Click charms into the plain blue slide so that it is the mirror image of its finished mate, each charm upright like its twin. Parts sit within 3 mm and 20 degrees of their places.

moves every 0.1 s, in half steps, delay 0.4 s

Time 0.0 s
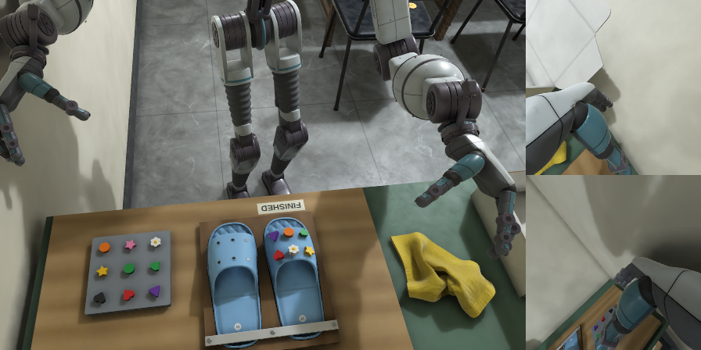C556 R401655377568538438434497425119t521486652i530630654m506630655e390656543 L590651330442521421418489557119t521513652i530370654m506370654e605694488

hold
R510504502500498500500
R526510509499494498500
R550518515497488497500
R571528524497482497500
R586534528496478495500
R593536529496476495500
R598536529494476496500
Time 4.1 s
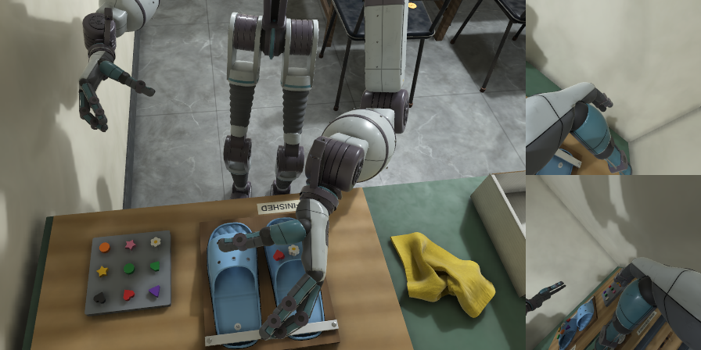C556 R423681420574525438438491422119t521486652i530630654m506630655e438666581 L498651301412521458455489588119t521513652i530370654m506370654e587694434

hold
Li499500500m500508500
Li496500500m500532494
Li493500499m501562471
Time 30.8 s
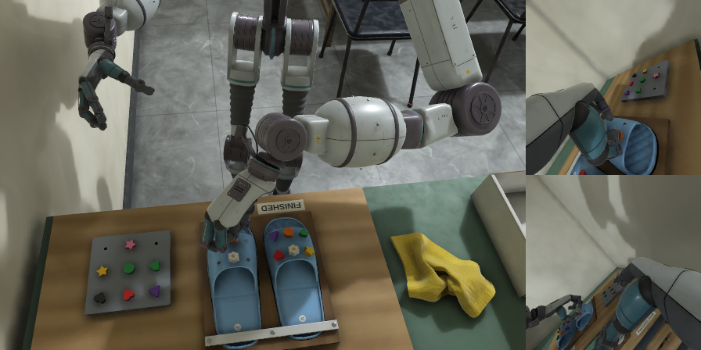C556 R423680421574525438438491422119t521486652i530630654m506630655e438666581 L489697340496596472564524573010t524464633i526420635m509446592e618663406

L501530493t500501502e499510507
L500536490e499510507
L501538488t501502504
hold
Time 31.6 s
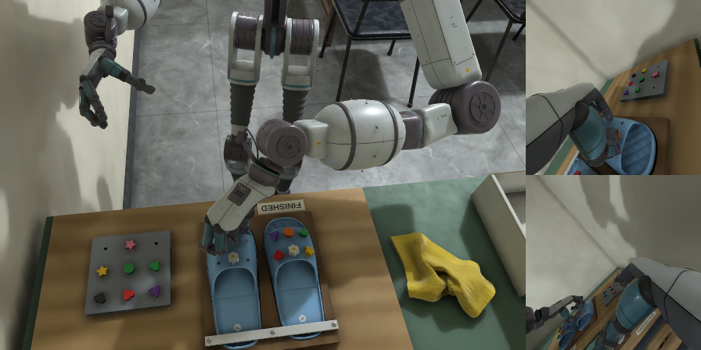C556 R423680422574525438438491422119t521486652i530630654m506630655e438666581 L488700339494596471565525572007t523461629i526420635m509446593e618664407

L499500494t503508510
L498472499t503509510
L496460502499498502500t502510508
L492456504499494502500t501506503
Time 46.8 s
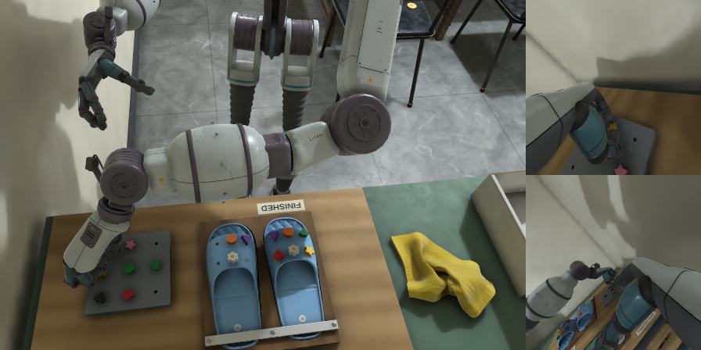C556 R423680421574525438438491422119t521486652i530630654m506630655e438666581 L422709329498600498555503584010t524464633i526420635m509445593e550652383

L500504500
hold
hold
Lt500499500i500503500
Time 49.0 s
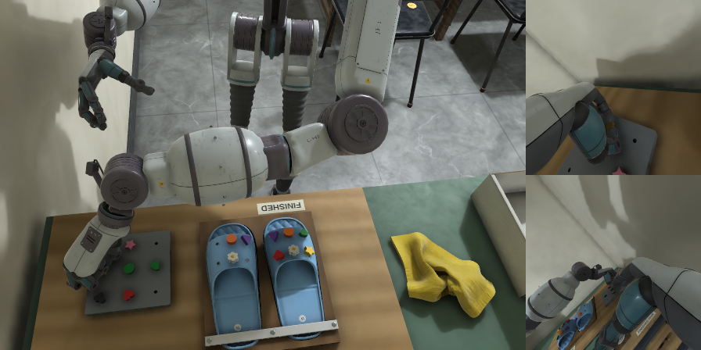C556 R423680421574525438438491422119t521486652i530630654m506630655e438666581 L422710328498600497555503584001t524459633i527429635m509446585e549653383

L590466505492478481500e548484484
L605486506492476478500t501497499i501504499m500500499e553490488
L610494505490474477500t501496499m500500497e552492492
L609490504489474476500i501505498e548490494
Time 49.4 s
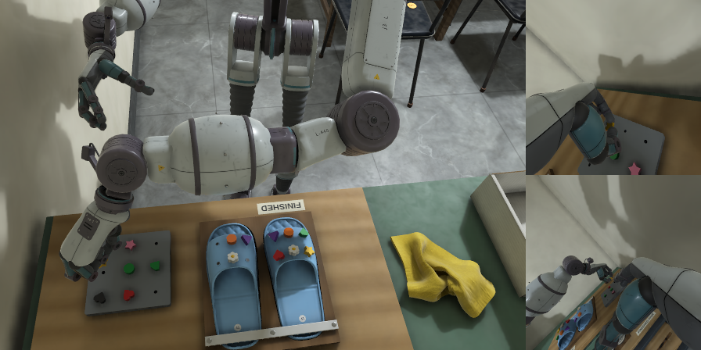C556 R423680421574525438438491422119t521486652i530630654m506630655e438666581 L427697328501600496552503586002t524459633i527429635m509445584e552647380

L609492504489474476500t501495498m500499497e545490495
L609494504491474475500e542490495
L609494504491474475500t501493498i501506497m500500498e541492497
L600498502490476477500m500500499e538492500
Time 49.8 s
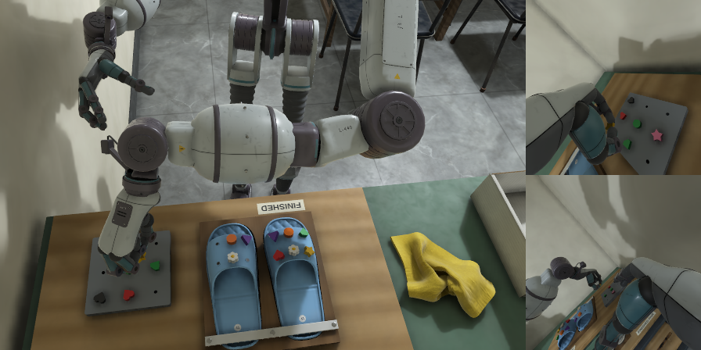C556 R423680421574525438438491422119t521486652i530630654m506630655e438666581 L448693329516598490537503593001t524459633i527429636m509445582e563646378

L590512502492480481500e536498503
L568520500496486486500
L542528498499492492500
L518524496
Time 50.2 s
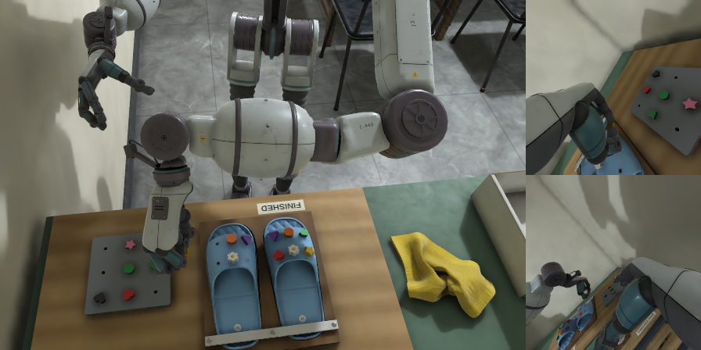C556 R423680421574525438438491422119t521486652i530630654m506630655e438666581 L471691330532594487521506598001t525459633i527429635m509444579e572644377

L504514498
L500504500498500499500
hold
hold
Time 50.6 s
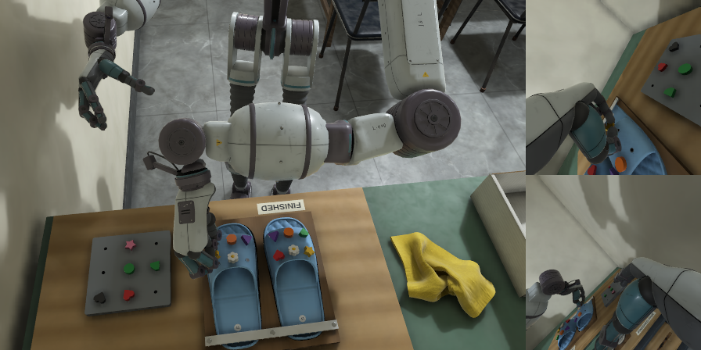C556 R423680421574525438438491422119t521486652i530630654m506630655e438666581 L483695329540591488513507599001t525458633i527429636m509444579e579644378

L500500500499498504500
L498502499500498510500
L498504499500498516500
L498506499498496519500
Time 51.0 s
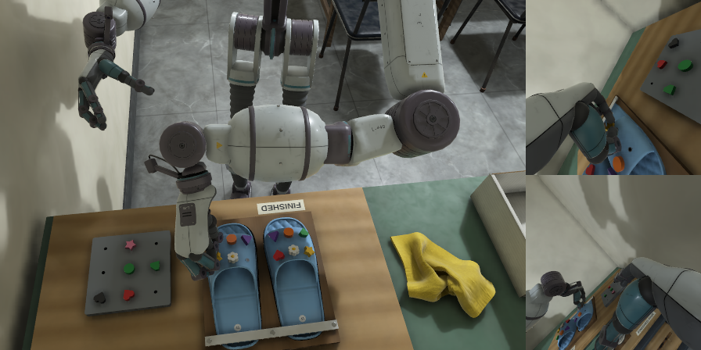C556 R423680421574525438438491422119t521486652i530630654m506630655e438666581 L483696329541590487513508599001t525458633i527429636m509444579e579645378

L500506500498496516500
L500504500499498512500
L501502498
L500506500500500503500
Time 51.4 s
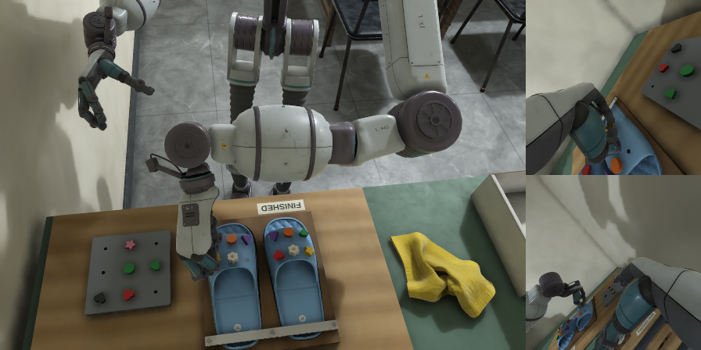C556 R423680421574525438438491422119t521486652i530630654m506630655e438666581 L483697329534593488511509599001t525458633i527429636m509444579e581646379

L501508498
L503510500
L506510499e504498498
L504510501
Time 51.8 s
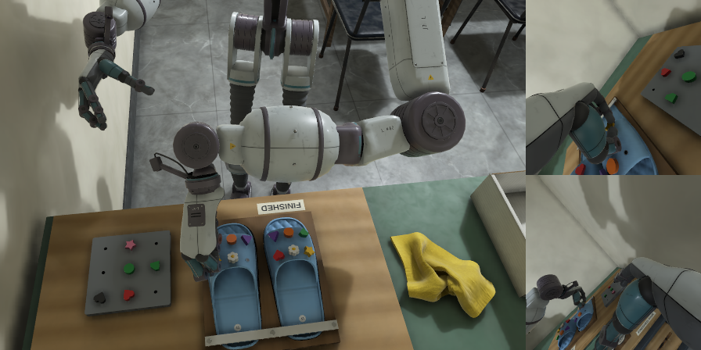C556 R423680421574525438438491422119t521486652i530630654m506630655e438666581 L483698329528595487509511599001t525458633i527429636m509444579e584649381

L503506500
hold
hold
Lt500496498i501505497
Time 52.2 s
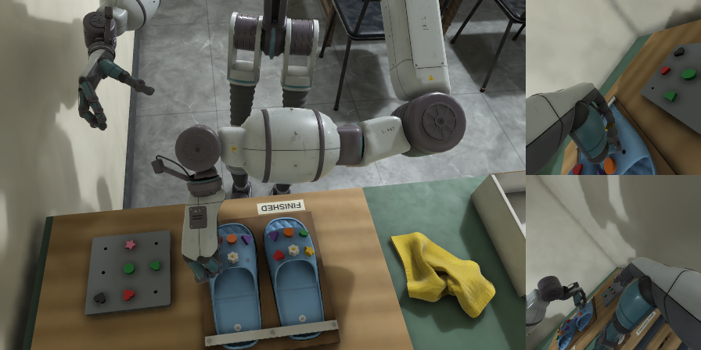C556 R423680421574525438438491422119t521486652i530630654m506630655e438666581 L483700329527595487509511599001t525458633i527429636m509444579e585649382

Lt500499499i500502499
Lt500501500i500499500
hold
Lt500501500i500499500
Li500499500
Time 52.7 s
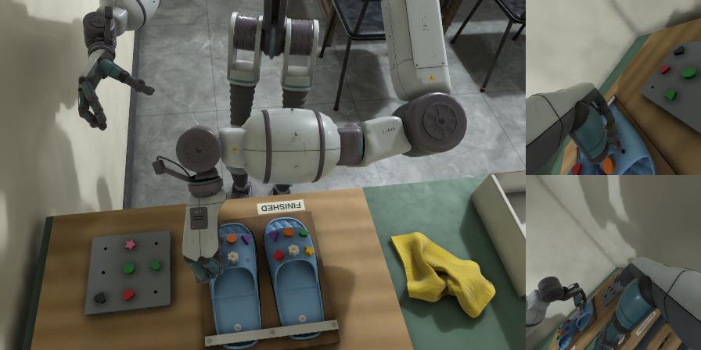C556 R423680421574525438438491422119t521486652i530630654m506630655e438666581 L483700329527595487509511599001t525458633i527429636m509444579e585649382

Lt500503500i499497500
Lt501505500i500495500
Li500496500m500500501
Lt500501500i500497500m500501506
L500498500t499497500m500502509
L496488502m500502509
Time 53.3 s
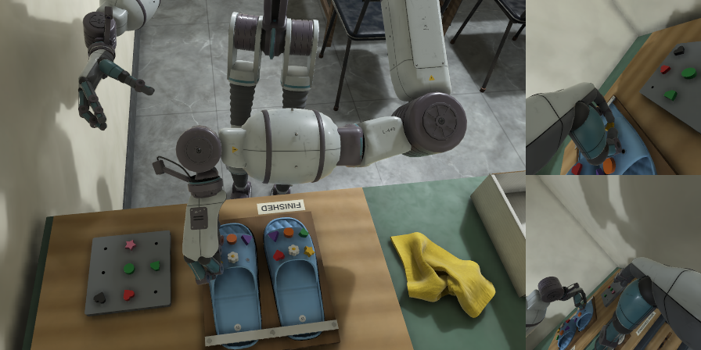C556 R423680421574525438438491422119t521486652i530630654m506630655e438666581 L483700329527595487509511599006t524461633i527426636m509444579e585649382

L492478501m500500507
L490476497495500493500m500499505
L493482489491500488500
L497490485488502483500
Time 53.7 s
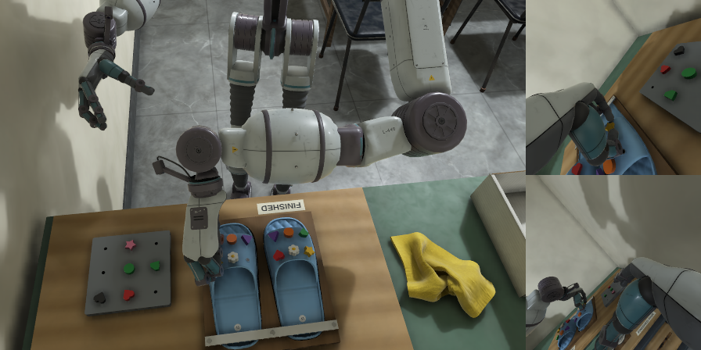C556 R423680421574525438438491422119t521486652i530630654m506630655e438666581 L483700329527595487509511599008t524463633i527422636m509446586e585649382

L503496480488502483500
L504504485491502485500
L505508491495500491500m500500501
L505512497
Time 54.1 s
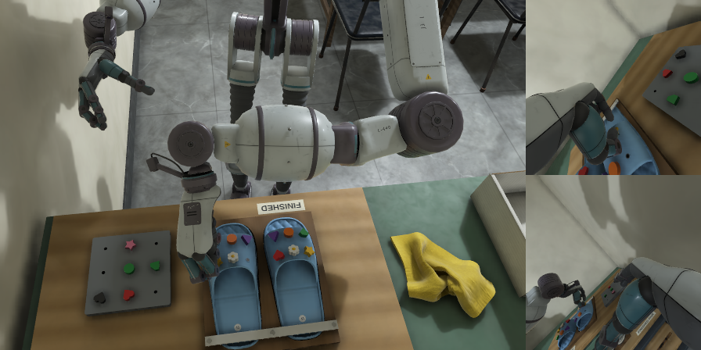C556 R423680421574525438438491422119t521486652i530630654m506630655e438666581 L482696328532593484510514599007t524461633i527422636m509445592e582647380

L510516497e507498501
L510516497
L511522496
L512528497
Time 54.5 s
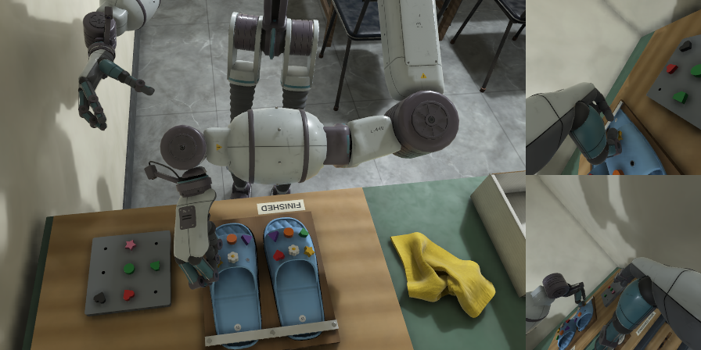C556 R423680421574525438438491422119t521486652i530630654m506630655e438666581 L483696325540589478512518598007t524461633i527422636m509445593e579646378

L515530494t501503503
L515528491
Lt502505505
Lt502506506
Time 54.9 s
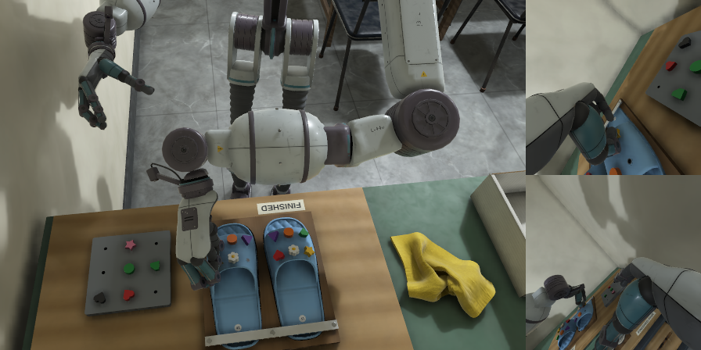C556 R422680421574525438438491422119t521486652i530630654m506630655e438666581 L484698325540589478512518598005t523459630i527422636m509445593e579645379

Lt503506507
L513526493t503507508
L506510492t503511509i499498500
L494482495t503512509
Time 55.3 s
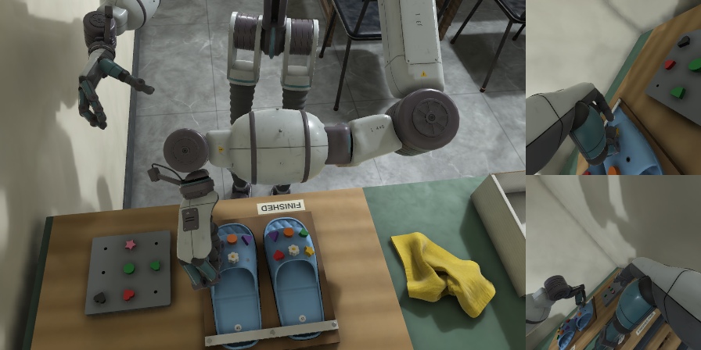C556 R422681421574525438438491422119t521486652i530630654m506630655e438666581 L484699325540589479512518598004t523458629i527422636m509445593e580646379

L484464498498502499500t503513509e489482489
L479460504499506502500t502510505e491478488
L478466505500514503500t499499498
L480484510506522505500t498494495
L479494507509530505500
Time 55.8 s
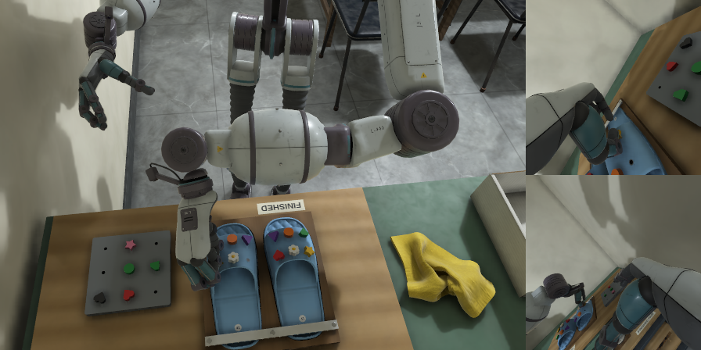C556 R423681421574525438438491422119t521486652i530630654m506630655e438666581 L483696325540589480512517598012t526466636i526420636m509445593e579646379

L479500504511534506500t499496497
L479502504512538507500
L481502505513538510500e541484499
L478500505513536510500
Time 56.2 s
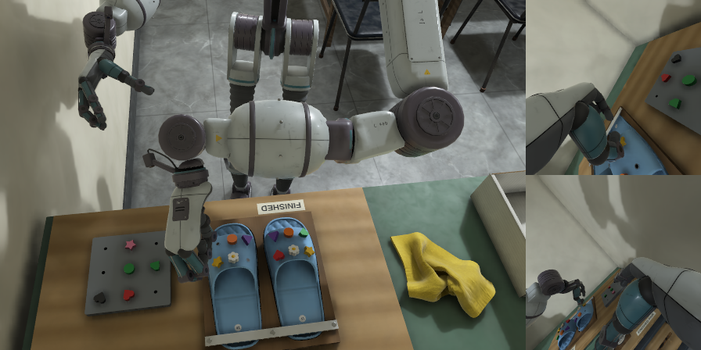C556 R422680421574525438438491422119t521486652i530630654m506630655e438666581 L479691326536590477522516596013t525466635i526420636m509445593e580642377

L478500505513536510500
L478502505514538508500
L480502502512538507500
L479502504512538507500
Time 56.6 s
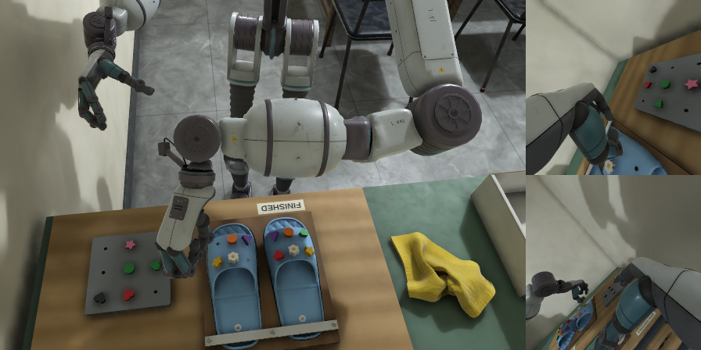C556 R423680421574525438438491422119t521486652i530630654m506630655e438666581 L474691327526594476545510589010t524464633i526420636m509445593e586640377

L479502504513536510500e522482497
L479502504513536510500
L479502501514536508500
L478502503514538508500
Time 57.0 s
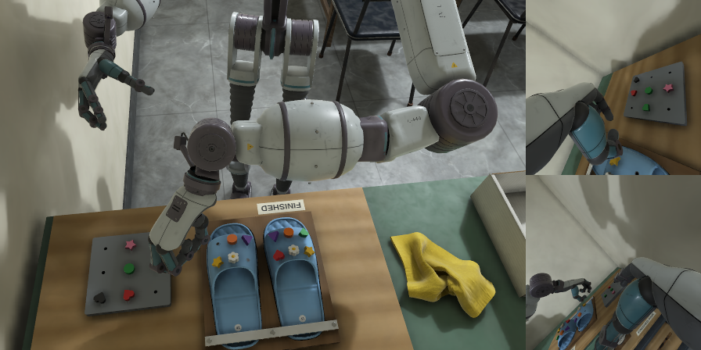C556 R423680421574525438438491422119t521486652i530630654m506630655e438666581 L469691328516596479566506575010t524464633i526420636m509445593e592637377

L478500503514538508500
L476504504514536508500
L475508503512536507500
L473514502512536507500
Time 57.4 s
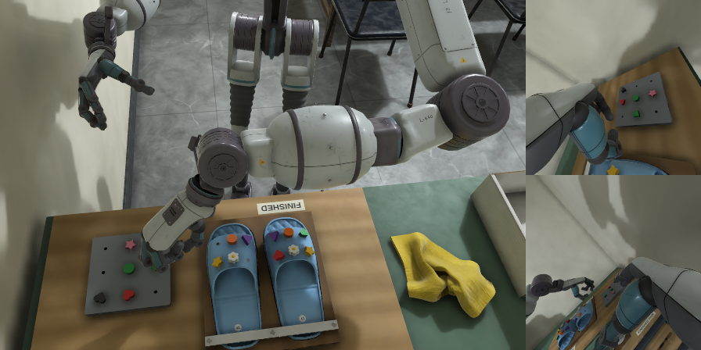C556 R423680421574525438438491422119t521486652i530630654m506630655e438666581 L464692329506599484583504556010t524464633i526420636m509445593e595634376

L472520503514536508500e475494493
L471536505511530509500e470508496
L469554504508520506500
L472564506503510502500
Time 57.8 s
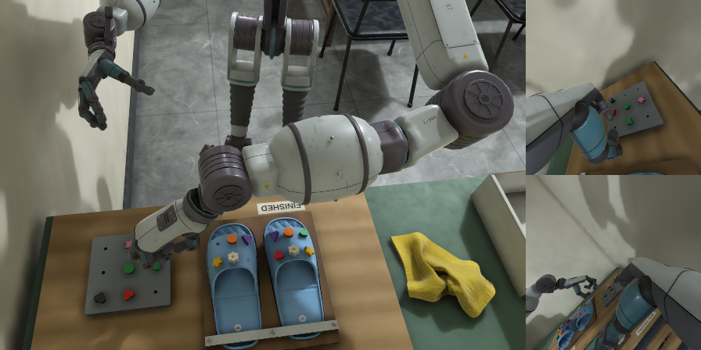C556 R423680421574525438438491422119t521486652i530630654m506630655e438666581 L459692330498600491594504534010t524464633i526420636m509445593e594630374

L482550504502504501500
L490530503
hold
hold
